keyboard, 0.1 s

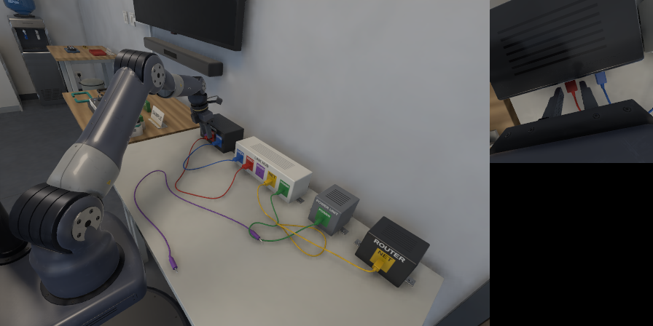R -124 487 954, 19 97 15, 64 -1 -77, 34. Base. Camera 550, 5 55 83, 100 -10 0

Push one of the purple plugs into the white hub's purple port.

> a10 r9 s13 e1 x10
